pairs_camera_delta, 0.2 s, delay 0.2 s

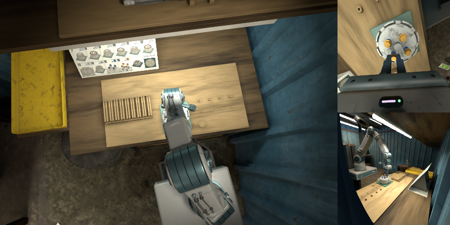R 15 -12 1030, 1 19 98, -16 97 -19, 12. Base. Camera 1128, 0 -19 -98

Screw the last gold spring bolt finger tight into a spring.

position x=+0 y=+0 z=+1 rotation rx=+0.4 ry=+8.7 rz=+42.7 grip=-3 | base forward=+0 left=+0 turn_left=+0.0
